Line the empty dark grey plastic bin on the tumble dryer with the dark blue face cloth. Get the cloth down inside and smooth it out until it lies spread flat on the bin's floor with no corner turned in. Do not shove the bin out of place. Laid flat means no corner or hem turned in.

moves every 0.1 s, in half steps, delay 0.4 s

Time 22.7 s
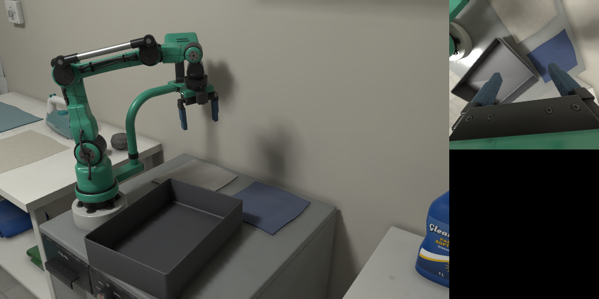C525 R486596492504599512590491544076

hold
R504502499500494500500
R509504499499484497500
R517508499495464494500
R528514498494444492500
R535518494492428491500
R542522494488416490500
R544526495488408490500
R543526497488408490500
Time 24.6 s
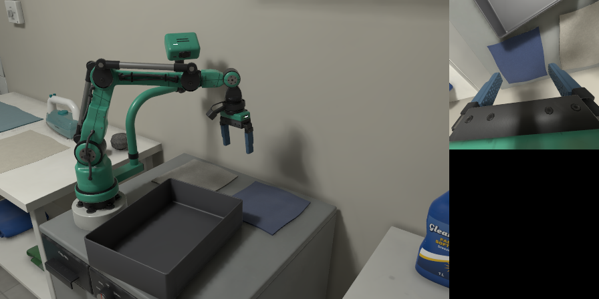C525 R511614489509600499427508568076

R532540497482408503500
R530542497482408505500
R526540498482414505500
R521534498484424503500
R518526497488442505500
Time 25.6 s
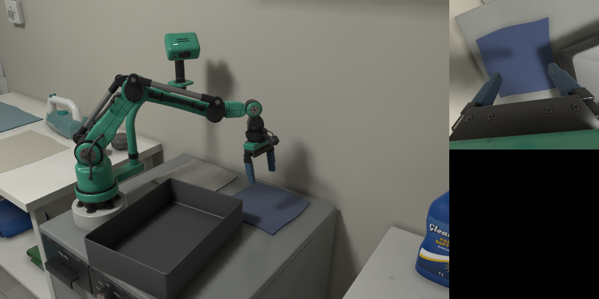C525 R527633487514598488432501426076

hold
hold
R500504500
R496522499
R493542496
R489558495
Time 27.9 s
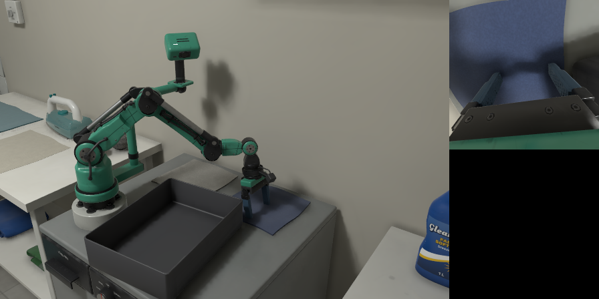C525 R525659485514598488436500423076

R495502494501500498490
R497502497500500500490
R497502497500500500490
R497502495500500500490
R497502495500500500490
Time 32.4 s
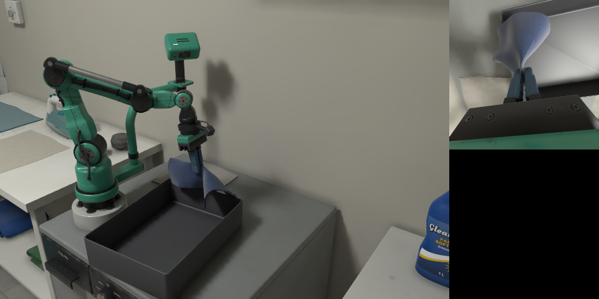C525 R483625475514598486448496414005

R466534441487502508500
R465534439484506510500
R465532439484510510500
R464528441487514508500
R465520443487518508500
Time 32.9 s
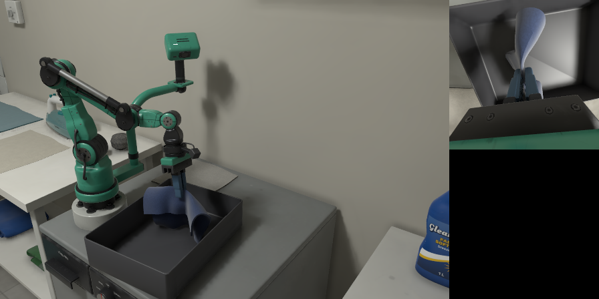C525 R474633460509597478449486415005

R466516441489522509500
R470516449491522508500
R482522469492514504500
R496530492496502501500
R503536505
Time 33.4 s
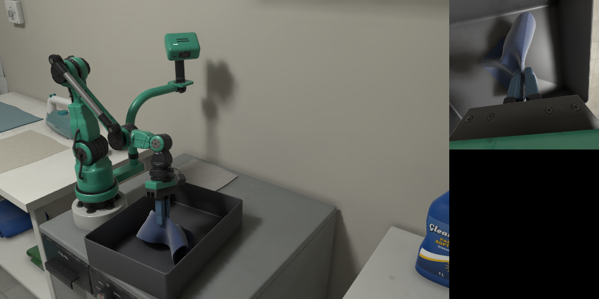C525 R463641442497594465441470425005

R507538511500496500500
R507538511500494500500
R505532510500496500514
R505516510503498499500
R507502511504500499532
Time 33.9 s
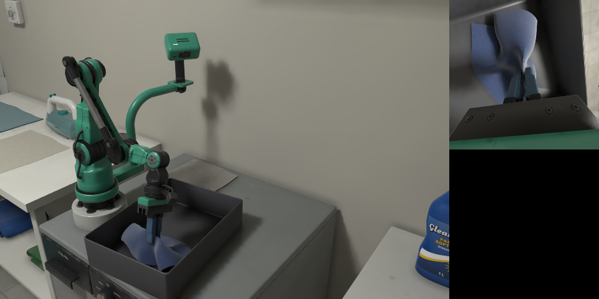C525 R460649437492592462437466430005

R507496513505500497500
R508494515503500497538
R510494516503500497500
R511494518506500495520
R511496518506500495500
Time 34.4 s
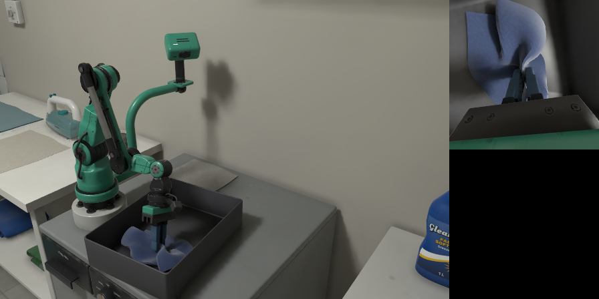C525 R462654440494593463439467428018

R510494516503500497500
R507480511
R505462506
R503446503
R503436503501500498500
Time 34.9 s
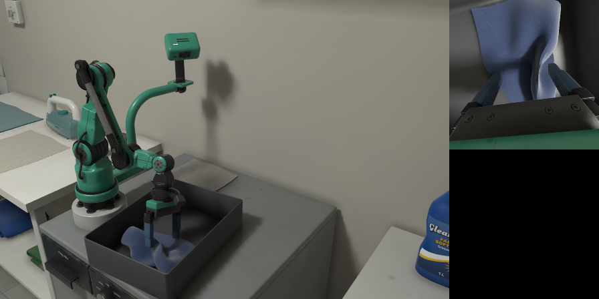C525 R464653445497595468438473427076

R506444502505502489500
R511452499508504481500
R514456496510504476500
R516460495510502474500
R514466496509502478500
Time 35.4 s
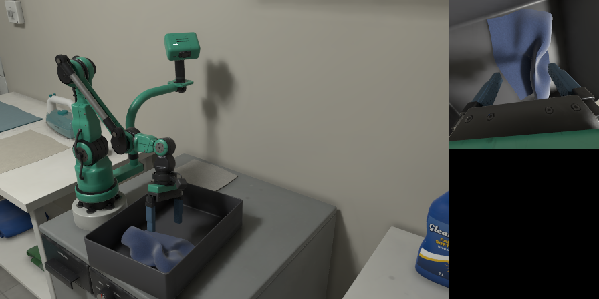C525 R466641446498595468437474426076

R511472497508502481500
R507484498506502487500
R503494499
hold
hold
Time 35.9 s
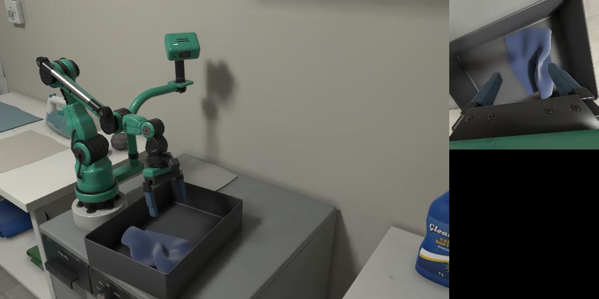C525 R469629446519596477432496427076

R500500500
hold
R500502500502500501481
R499520504509504499500
R500542506515508498460
R500556508520510498460
R499566510524510497460
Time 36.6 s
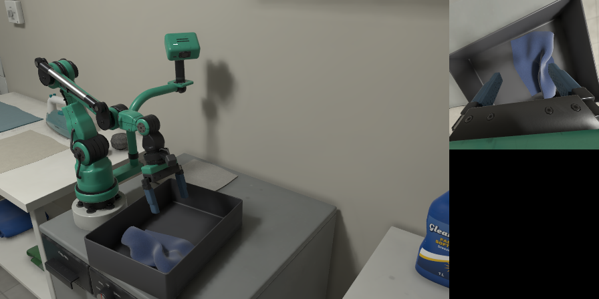C525 R470628445522595479431500427076

R498566512526510498460
R499562510523510499464
R500550506515508500500
R501538504508504500500
R499532502
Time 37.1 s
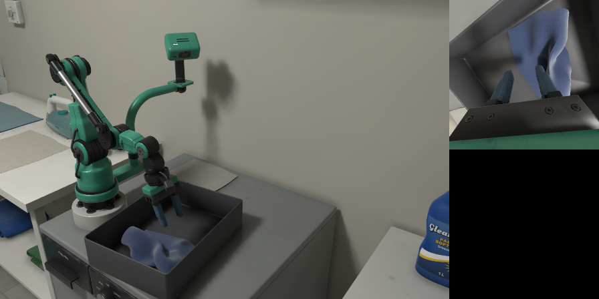C525 R470643448524597496425516435021

R498530499
R500528500
R500526500
R500514500
R500504500
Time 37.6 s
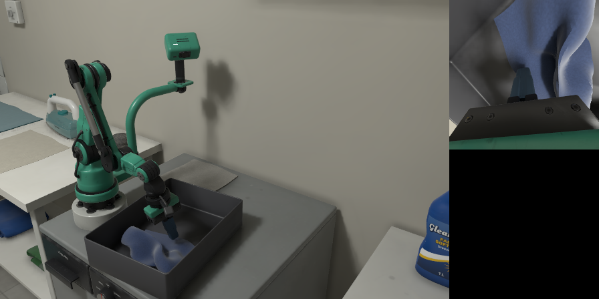C525 R470654449524597503423521440000

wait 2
R502500501
R503498505500498500500
R507498517500494500500
R514500528500490500500
R518500535500488500500
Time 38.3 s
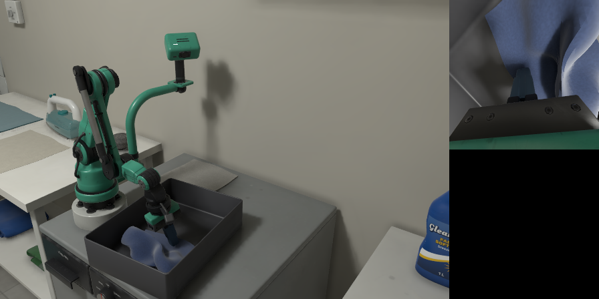C525 R470658449524597503423521440000

R518500537500486500500
R518500537500486500500
R518500535501486498500
R518500535501486498500
R518500537500486500500
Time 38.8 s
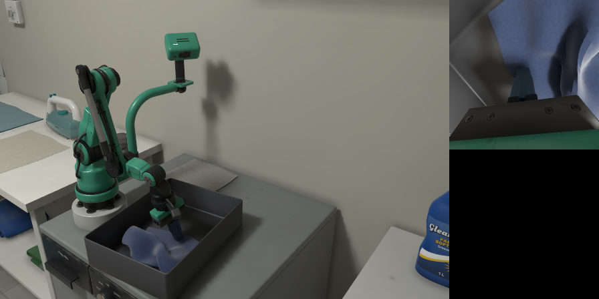C525 R473657454523597504427520435000

R518500537502486501500
R518500537502486501500
R518500537500486500500
R518500537500486500500
R517500534501488498500
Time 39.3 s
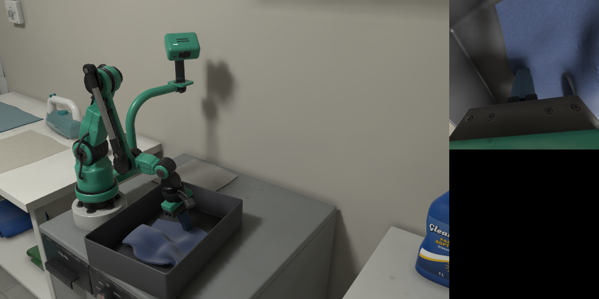C525 R478657464523597507437520425000

R514496528501490498500
R510478516500494500500
R503454505
R499432497
R497418491500500500516
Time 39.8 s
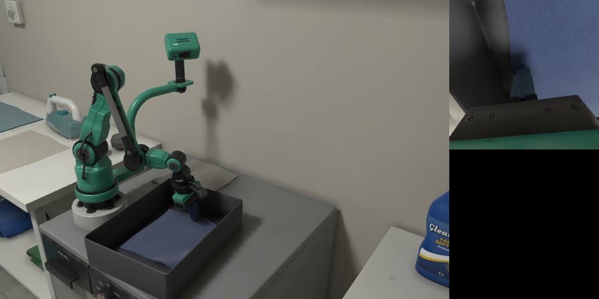C525 R483657474521597510447520418000

R490414472494504498500
R485412453488510498534
R483412440484514499500
R479410433482514498530
R478412430482514497500
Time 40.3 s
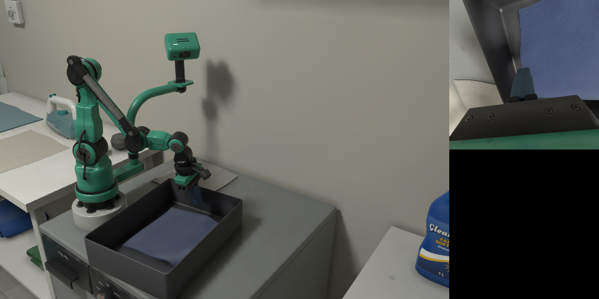C525 R483641474521597510449520416000

R476410428482516497517
R478412428482514498500
R481418433484512499508
R484438449487510500500
R490460465490508499500
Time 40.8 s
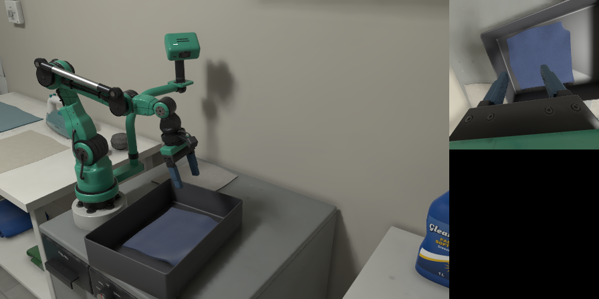C525 R478616458523597493439509421063

R495478482
R499490491
R499498496
hold
hold
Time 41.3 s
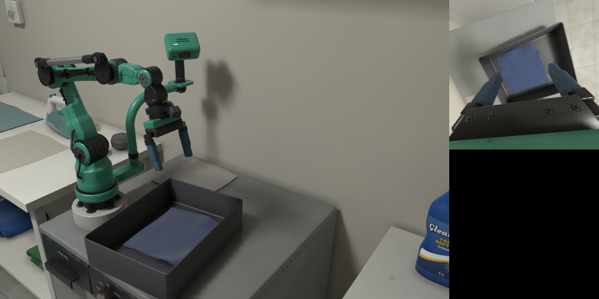C525 R473599445523595479432500427076

R503520499
R505542497
R508564496
R510580495
R511586493
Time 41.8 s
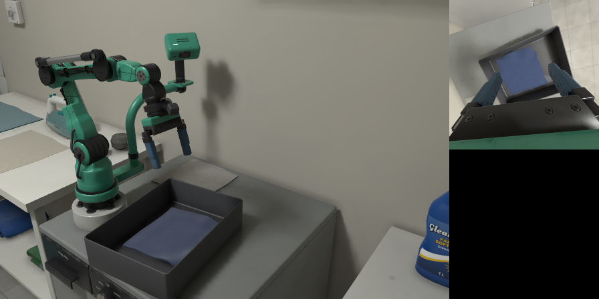C525 R473599444523595479432500427076

R511588493
R511588493
R510590495
R510590495
R510586495
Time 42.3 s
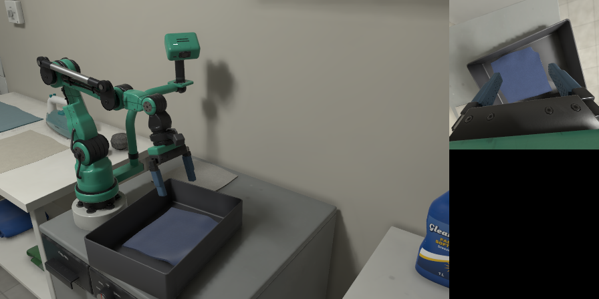C525 R476619442523595479432500427076

R508568496
R505554497
R503540499
R500532500
R500528500
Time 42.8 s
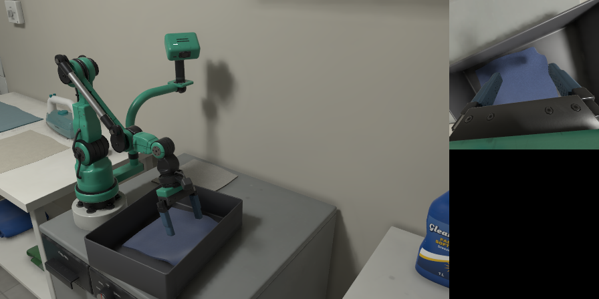C525 R479641441523595479432500427076

R500528500
R500528500
R500524500
R500514500
hold
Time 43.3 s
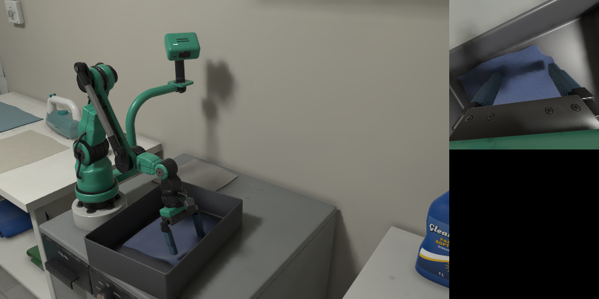C525 R479654440523595479432500427076

hold
hold
R500502500501500503490
R500502500503500505490
R500502500505500506490
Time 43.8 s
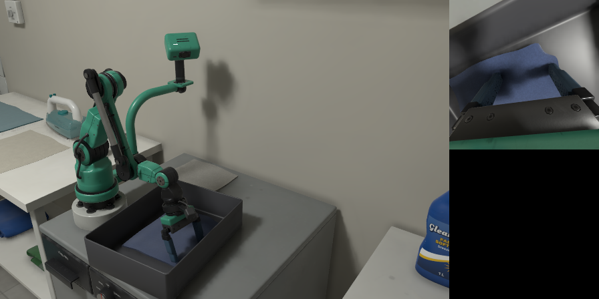C525 R479657440523595479432500427076

hold
R500502500500500500490
R500500500499500497490
R500500500497500497490
R501502498495500496500
R501502498495500496490
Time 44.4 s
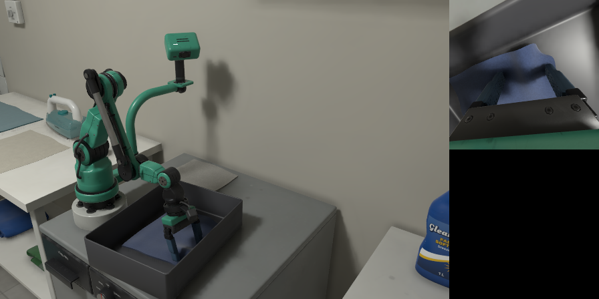C525 R479658440520596481432500427066

R500500500497500497490
R500502500500500500490
R500502500
R500498500502500501490
R500496500502500501490
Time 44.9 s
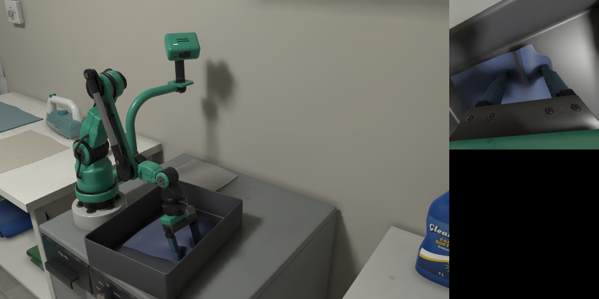C525 R479657440523595478432500427056

R500494500499500502490
R500490500500500500490
R500486500500500500473
R500484500
R500486500
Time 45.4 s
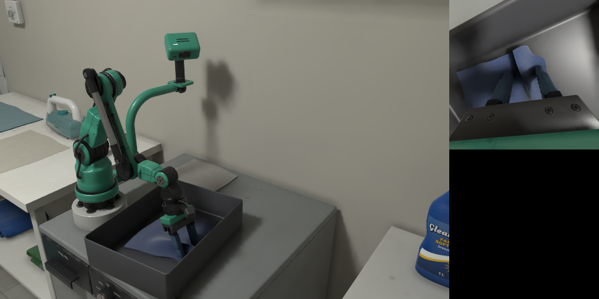C525 R479657440523595479432500427028

R500488500
hold
hold
hold
R502508501
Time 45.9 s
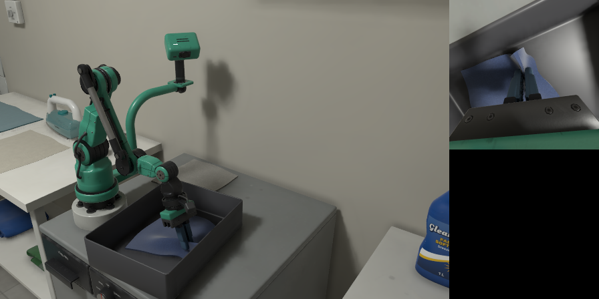C525 R479654440522595479432500427004

R503516503
R505518504
R506516506
R506512508
R506510508500500500512
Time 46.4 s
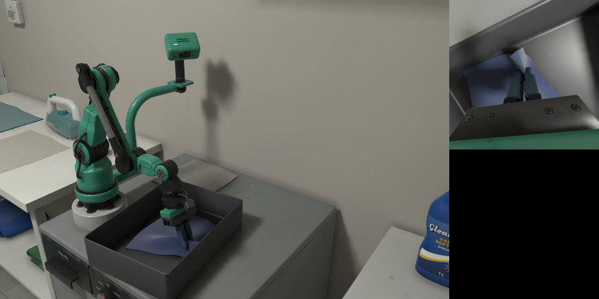C525 R479654440522595479432500427004

R506508506
R506506506500500500523
R508504507
R510504509501500498534
R508502509
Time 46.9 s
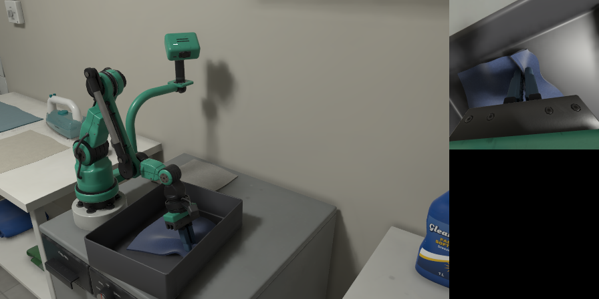C525 R481657442522595478432500427004

R508502509
hold
hold
hold
R497502497
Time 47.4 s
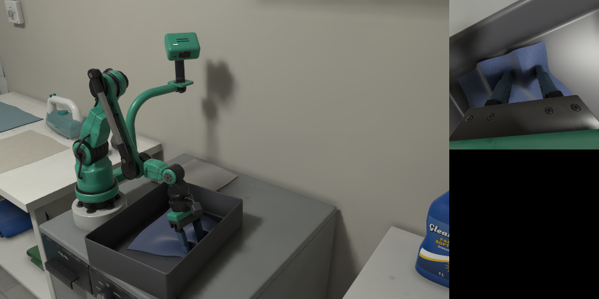C525 R483657444523595478432500427038

R494502494502500501504
R490500491
R489500488500502500516
R490500486500504500500
R488500486500504500512
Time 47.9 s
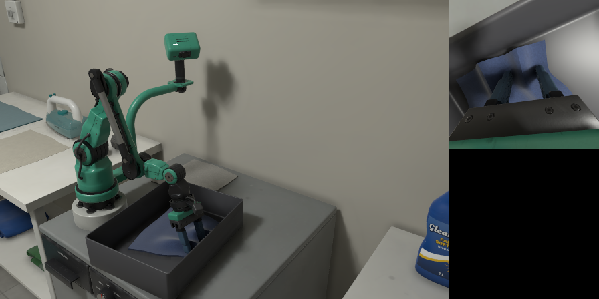C525 R483657444523595479432500427038

R486500485499504502500
R486500485500506500510
R486500485500506500500
R486500485500504500500
R488500486500504500500
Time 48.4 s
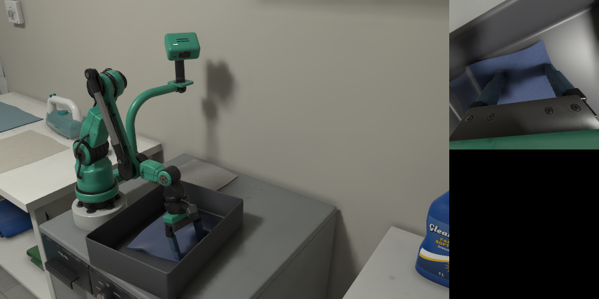C525 R480657441522595479430500429066

R488500486500506500500
R491500489
R492496491
R495480496
R498460499
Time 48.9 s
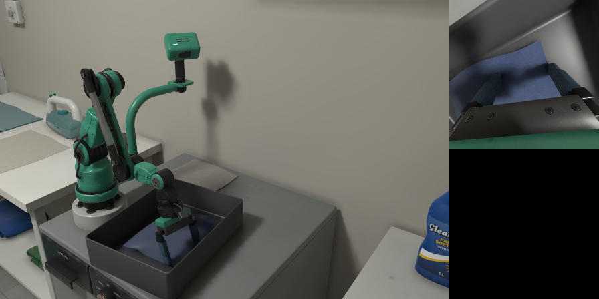C525 R476657437521595478427500432076

R500440500
R499426502498502499500
R496418507496500499500
R490412512497498497500
R484406518495496494500
